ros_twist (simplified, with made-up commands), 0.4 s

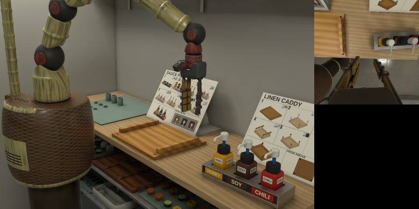R 182 -634 268, 0 0 -100, -23 -97 0, 46. Base. Camera -984 -1299 664, 78 56 -28, 58 -82 0

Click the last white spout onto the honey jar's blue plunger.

finished: true
